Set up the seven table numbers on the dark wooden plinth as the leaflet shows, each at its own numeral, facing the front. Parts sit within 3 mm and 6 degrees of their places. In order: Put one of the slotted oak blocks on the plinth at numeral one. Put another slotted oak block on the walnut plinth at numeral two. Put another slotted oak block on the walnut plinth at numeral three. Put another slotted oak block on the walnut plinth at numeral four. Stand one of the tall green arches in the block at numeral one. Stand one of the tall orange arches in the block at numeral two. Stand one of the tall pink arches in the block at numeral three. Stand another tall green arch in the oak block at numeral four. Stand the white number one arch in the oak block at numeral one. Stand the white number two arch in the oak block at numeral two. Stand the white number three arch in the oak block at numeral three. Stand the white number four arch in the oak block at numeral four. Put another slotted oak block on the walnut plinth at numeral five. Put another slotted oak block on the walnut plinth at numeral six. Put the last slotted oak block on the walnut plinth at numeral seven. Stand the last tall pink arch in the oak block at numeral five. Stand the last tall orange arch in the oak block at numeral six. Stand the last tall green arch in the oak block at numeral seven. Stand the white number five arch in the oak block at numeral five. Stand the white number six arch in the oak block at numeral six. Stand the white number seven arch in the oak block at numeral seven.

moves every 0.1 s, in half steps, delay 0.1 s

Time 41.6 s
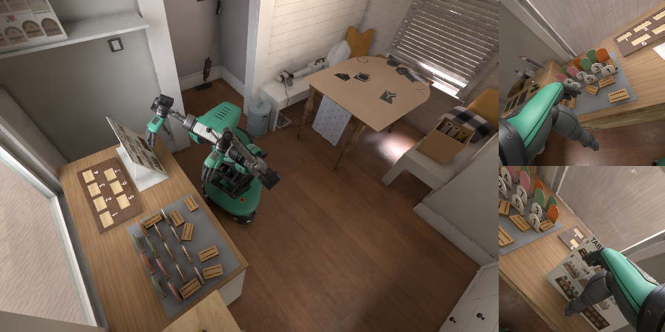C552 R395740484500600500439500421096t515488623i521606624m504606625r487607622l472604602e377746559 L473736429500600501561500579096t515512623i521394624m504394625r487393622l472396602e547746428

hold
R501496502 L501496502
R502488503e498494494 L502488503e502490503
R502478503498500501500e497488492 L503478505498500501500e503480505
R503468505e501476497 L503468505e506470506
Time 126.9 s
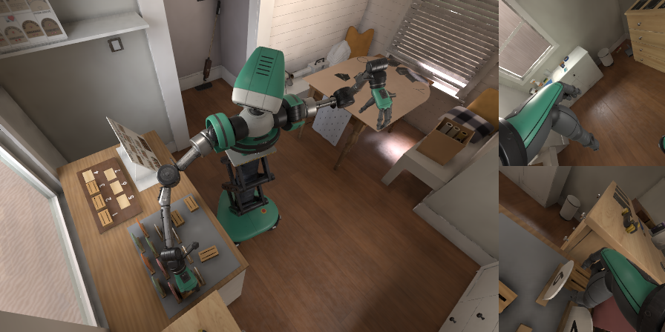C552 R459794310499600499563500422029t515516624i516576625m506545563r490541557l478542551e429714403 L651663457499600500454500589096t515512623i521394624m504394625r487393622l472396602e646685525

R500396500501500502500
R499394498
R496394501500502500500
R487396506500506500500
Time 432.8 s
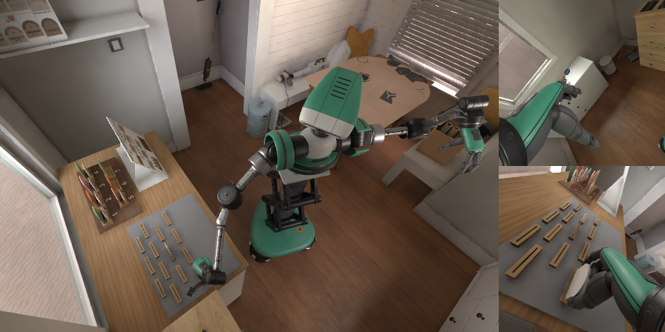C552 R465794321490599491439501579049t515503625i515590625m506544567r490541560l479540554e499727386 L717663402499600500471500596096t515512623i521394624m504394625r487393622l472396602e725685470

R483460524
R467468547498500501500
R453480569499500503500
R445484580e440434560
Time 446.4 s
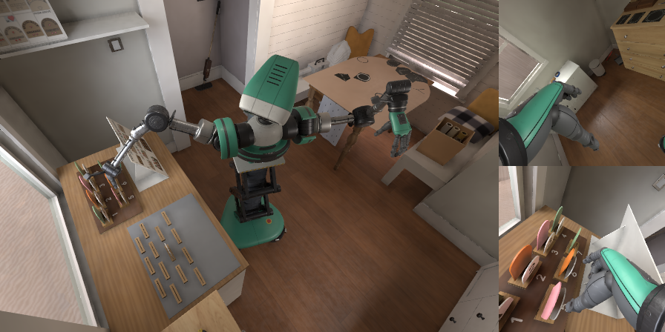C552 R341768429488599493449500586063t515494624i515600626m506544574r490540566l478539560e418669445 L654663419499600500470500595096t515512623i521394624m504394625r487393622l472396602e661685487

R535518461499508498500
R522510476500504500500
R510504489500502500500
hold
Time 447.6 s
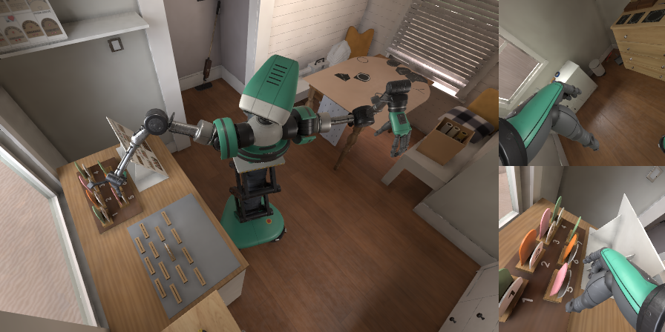C552 R348771421489599493454501589063t515494624i515600626m506544574r490540566l478539560e418670441 L654663419499600500470500595096t515512623i521394624m504394625r487393622l472396602e661685487

hold
B501502504
B502507516
B504513533
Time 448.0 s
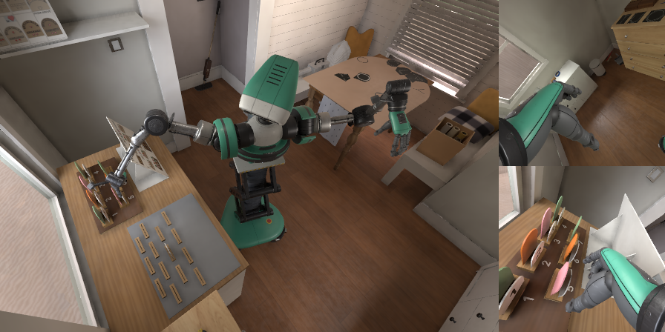C552 R348771419489599493453501588063t515494624i515600626m506544574r490540566l478539560e418670441 L655662420499600500469500595096t515512623i521394624m504394625r487393622l472396602e662685487

B506520548
B507525558
B508527564
B508527564
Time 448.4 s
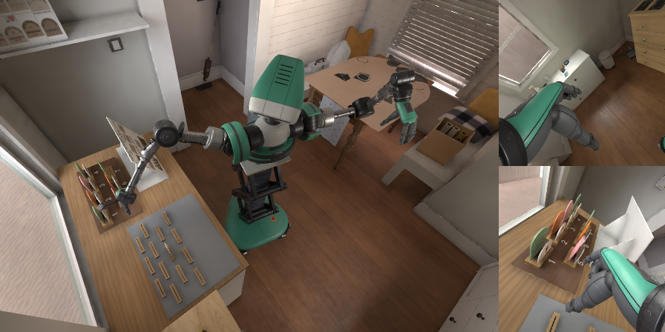C552 R365771396490599492442501581063t515494624i515600626m506544574r490540566l478539560e432670426 L669662436499600500457500590096t515512623i521394624m504394625r487393622l472396602e667685504

B507525559
R496502501 B506521549
B505514535
B502507518
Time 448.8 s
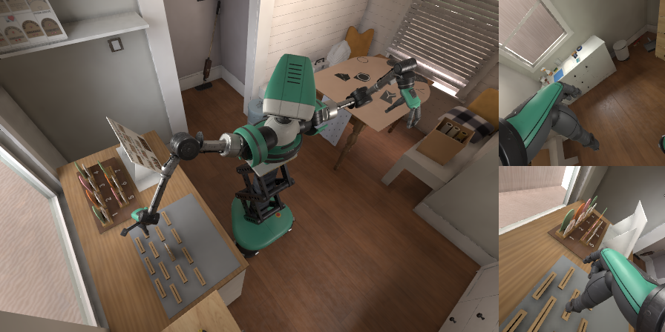C552 R395771366491599490428500569063t515494624i515600626m506544574r490540566l478539560e453670409 L686663463499600500441500581096t515512623i521394624m504394625r487393622l472396602e670685528

hold
hold
hold
hold
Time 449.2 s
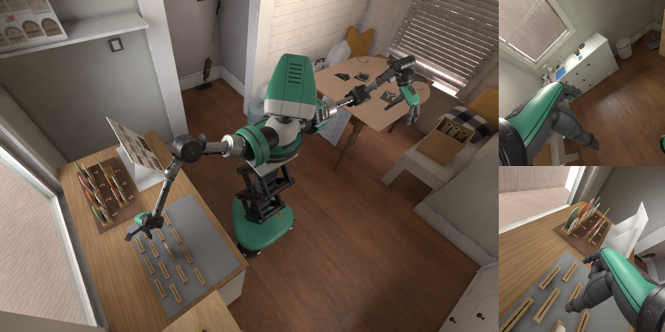C552 R397771363492599490426501568063t515494624i515600626m506544574r490540566l478539560e457670406 L686662466499600500439500580096t515512623i521394624m504394625r487393622l472396602e670685532

hold
R519500492500502500500
R536504480500506500500
R557510466500510500500
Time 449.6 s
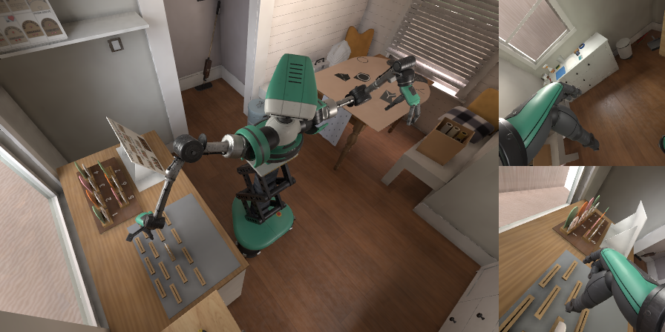C552 R400771362491599490427501569063t515494624i515600626m506544574r490540566l478539560e457670406 L687663466499600500439500580096t515512623i521394624m504394625r487393622l472396602e670685532

R576516455500514500500
R588522449502516500500
R586528452500516500500
R565544466500512500500
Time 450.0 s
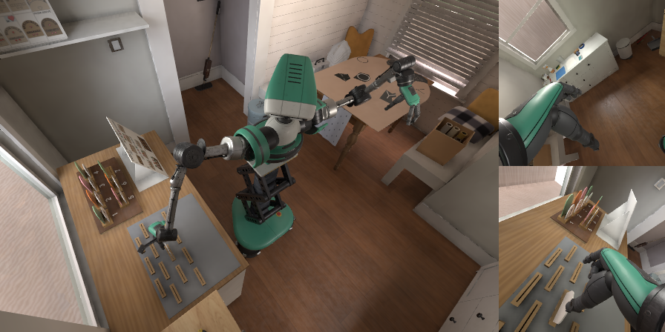C552 R416775352490599491435500576063t515494624i515600626m506544574r490540566l478539560e458674401 L686663465499600500439500580096t515512623i521394624m504394625r487393622l472396602e670685532

R538556480500508500500
R517550490
R504534498
R500516500
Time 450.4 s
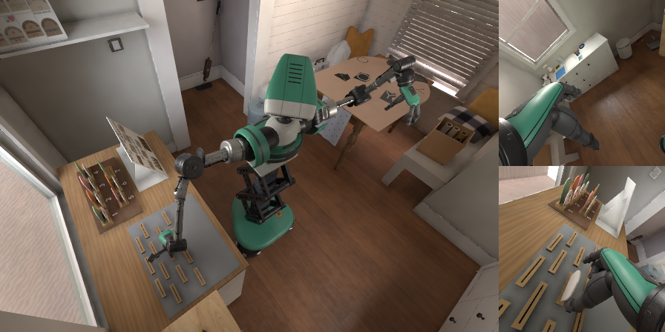C552 R424785348490599492439500579063t515494624i515600626m506544574r490540566l478539560e458683395 L686663465499600500439500580096t515512623i521394624m504394625r487393622l472396602e670685532

R500506500
R500500500
hold
hold
hold
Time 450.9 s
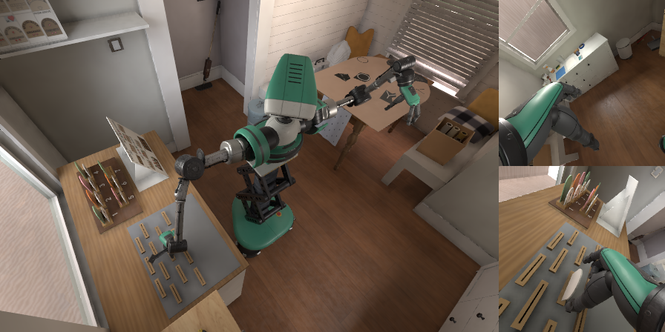C552 R424787348490599492439500579063t515494624i515600626m506544574r490540566l478539560e458685394 L686663465499600500439500580096t515512623i521394624m504394625r487393622l472396602e670685532

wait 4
R502500500
hold
hold
hold
R500514500500500498500
R502528498
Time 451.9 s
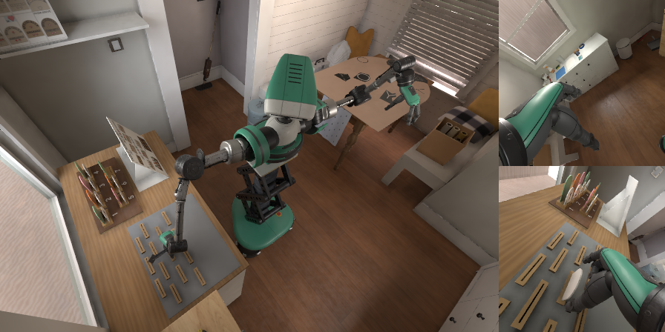C552 R424787348490599492439500579063t515494624i515600626m506544574r490540566l478539560e458685394 L686663465499600500439500580096t515512623i521394624m504394625r487393622l472396602e670685532

R502532498
R502528500
R500520500
R500512500
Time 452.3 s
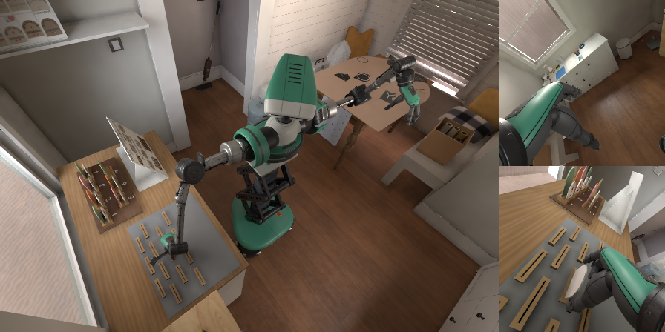C552 R424793348491599492439501579063t515494624i515600626m506544574r490540566l478539560e458689393 L686663465499600500439500580096t515512623i521394624m504394625r487393622l472396602e670685532

hold
R500502502
Rt500504500i500498500
R500500500t500509500i500492500
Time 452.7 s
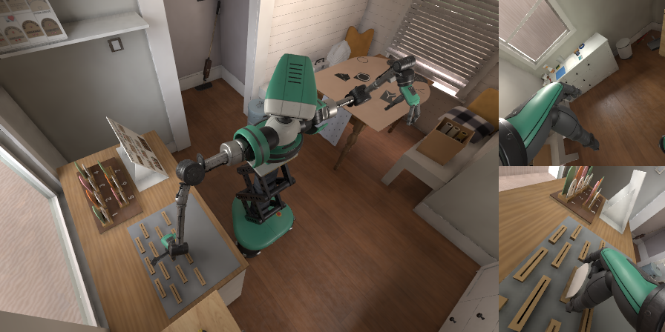C552 R424795348490599491439501579063t515494624i515599626m506544574r490540566l478539560e458691392 L686663466499600500439500580096t515512623i521394624m504394625r487393622l472396602e670685532

Rt500505501i500494501
Rt500506501i500495501m500500499r500500498l501501499
Rt500502500i500500499m500500501r500500499l501500500
Ri500500499r500500501
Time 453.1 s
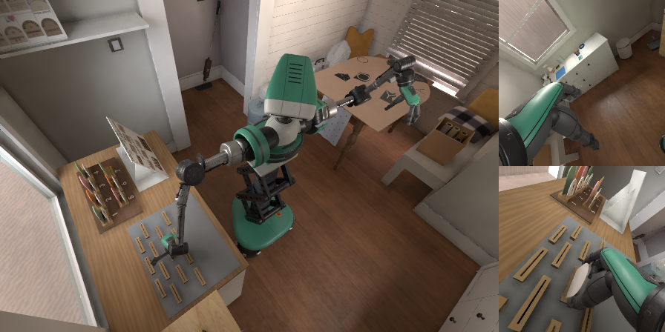C552 R424795348490599491439501579052t515501625i515592627m506544573r490540565l479539559e458691392 L686663465499600500439500580096t515512623i521394624m504394625r487393622l472396602e670685532

Rt500501499i500500499r500500501
Rt500503500i500496500
Ri500495500m500500499r500500499l500501499
Rt500506501i500494501m500500497r500500497l500500498
Rt500507500i500494500l501500497
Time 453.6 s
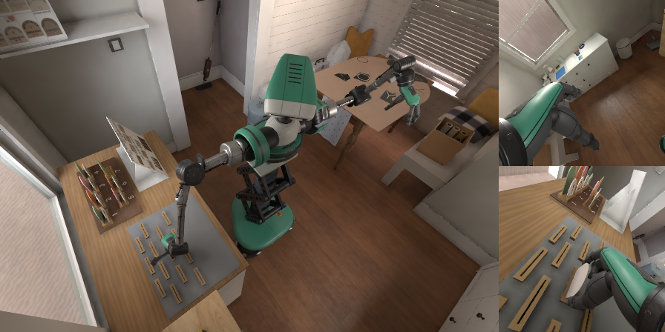C552 R424795348491599491439501579050t515503624i515591625m506544574r490540566l479539559e458691392 L686663465499600500439500580096t515512623i521394624m504394625r487393622l472396602e670685532

Rm500500497r500500497l501500497
Ri500494500m500500497r500500497
Rm500500497r500500497l500501498
Rm500500497
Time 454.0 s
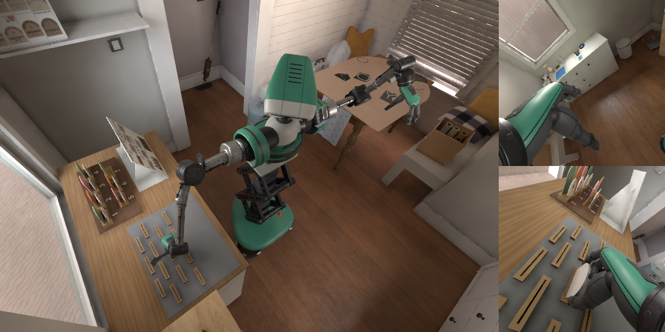C552 R424795348491599491439501579049t515504624i515591625m506544571r490540562l479539556e458691392 L686663465499600500439500580096t515512623i521394624m504394625r487393622l472396602e670685532

R500496500
R500484500m500500498r500501499l500501499
R500468500
R494454503500498500500
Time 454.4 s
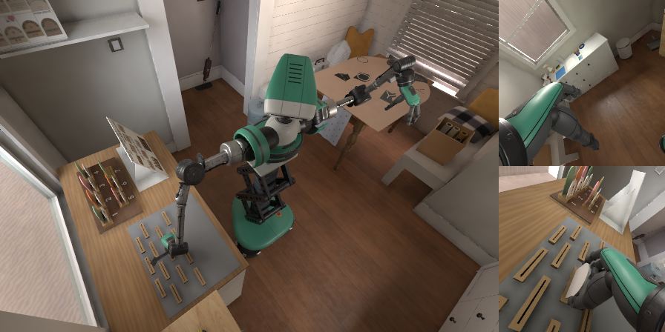C552 R424794348490599491439501579049t515504624i515591625m506544568r490540560l479540555e458690393 L686663465499600500439500580096t515512623i521394624m504394625r487393622l472396602e670685532

R485446507r500501499l500500499
R467438517500494502500
R452432525500490504500
R445428529500490504500
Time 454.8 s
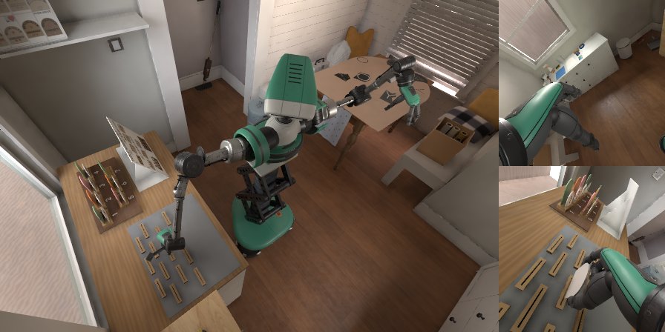C552 R422784349490599491438501578049t515504624i515591625m506544567r490541560l478541554e458680396 L686663465499600500439500580096t515512623i521394624m504394625r487393622l472396602e670685532

R443428532500490504500
R441430532500490504500
R443432532502490504500
R448438527502490504500
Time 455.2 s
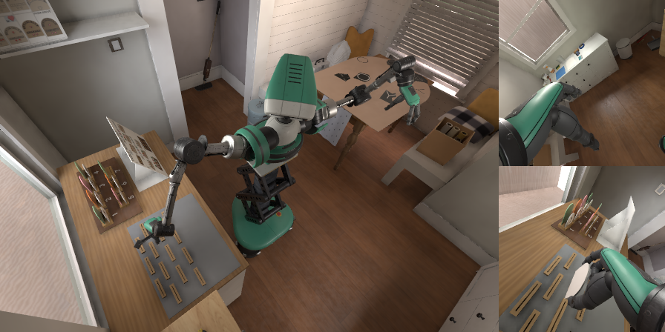C552 R408767357487599490431499572049t515504624i515591625m506544567r490542559l478541553e459668404 L686663466499600500439500580096t515512623i521394624m504394625r487393622l472396602e670685532

R456448522500492504500
R467462517500494502500
R479476512500496502500
R490488505
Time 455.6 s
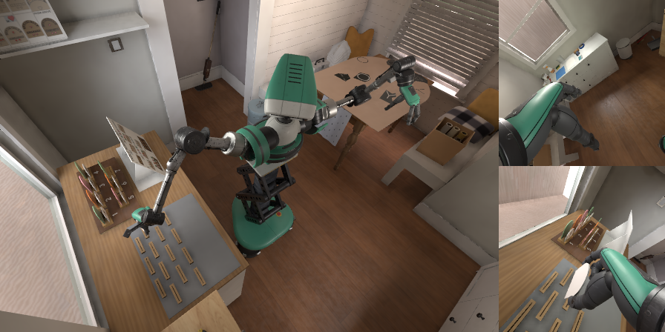C552 R398755362486599490427496568048t515504624i515591625m506544567r490542559l478541553e459662410 L686663466499600500439500580096t515512623i521394624m504394625r487393622l472396602e670685532

R498496500
hold
hold
hold
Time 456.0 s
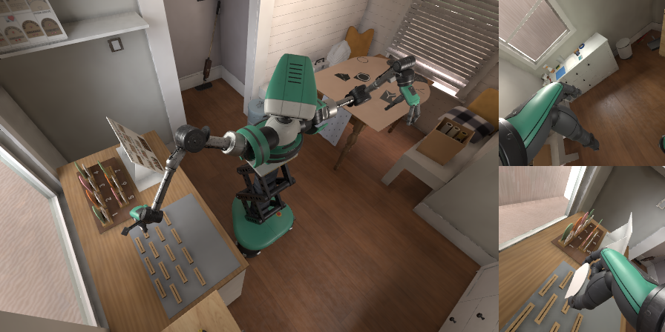C552 R397754363485598490426496567048t515504624i515591625m506544567r490542559l478541553e460661411 L686663465499600500439500580096t515512623i521394624m504394625r487393622l472396602e670685532

B496497495
B488492485
B480488474
B474484465
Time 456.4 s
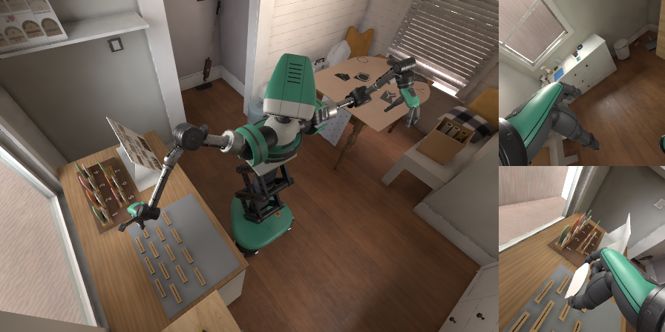C552 R391753368484598491428495570048t515504624i515591625m506544567r490541559l478541553e456661414 L684663462499600500442499581096t515512623i521394624m504394625r487393622l472396602e669685530

B468480458
B464477452
B462477449
B462477449
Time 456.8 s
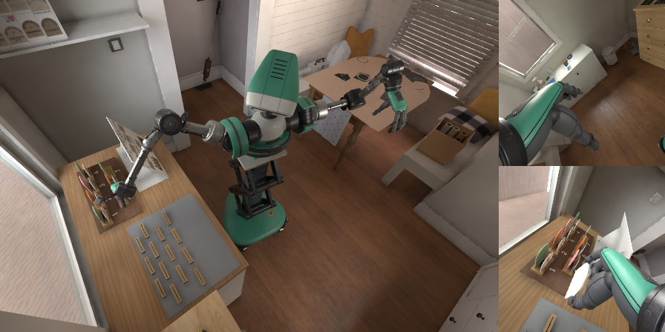C552 R361754398484598493438496579048t515504624i515591625m506544567r490541559l478541553e434661433 L663662452499600500453500588096t515512623i521394624m504394625r487393622l472396602e660685522

B463478452
B467480457
B473483464
B480487473
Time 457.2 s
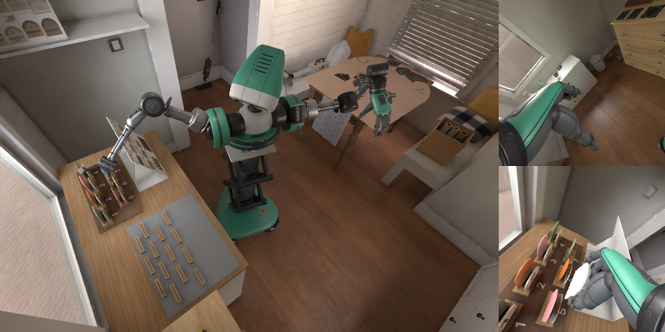C552 R338754430483598494449496586048t515504624i515591625m506544567r490541559l478541553e413661458 L645662446499600500465500594096t515512623i521394624m504394625r487393622l472396602e649685514

B488492484
Rt499506501i501494501
hold
hold
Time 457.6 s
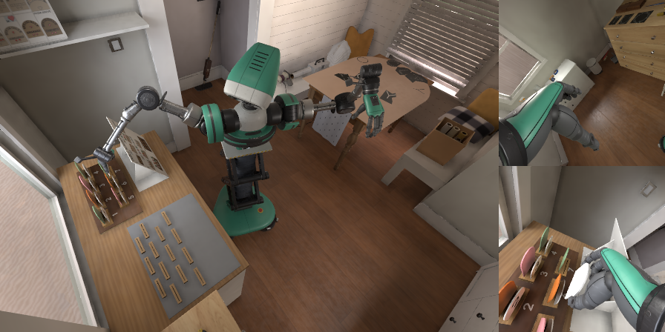C552 R330754444483598495453496588049t515504625i515591625m506544567r490541559l478541553e405661468 L637662444500600500470500595096t515512623i521394624m504394625r487393622l472396602e644685511

hold
hold
hold
hold
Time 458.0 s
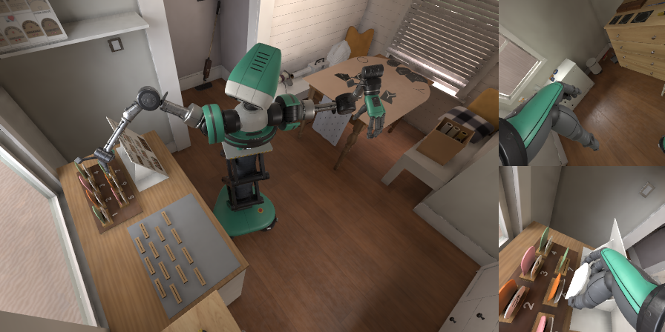C552 R330754444483598495453496588049t514504625i516591626m506544567r490541559l478541553e405661468 L637662443499600500470500595096t515512623i521394624m504394625r487393622l472396602e644685511

Rt501506500
hold
hold
R491508513500498500500
